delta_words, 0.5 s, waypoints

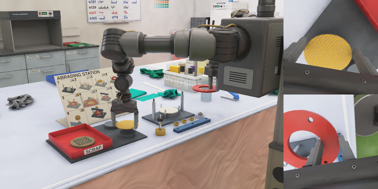R 391 424 1578, 0 100 0, 63 0 -78, 35. L -89 523 1312, -1 100 0, -93 -1 37, 104. Base. Camera 596, 0 28 96, 100 2 0

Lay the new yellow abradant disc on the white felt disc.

R up 1 tipaway 0 close 12 L right 67 up 86 away 78 tipaway 0 close 12 B500500500
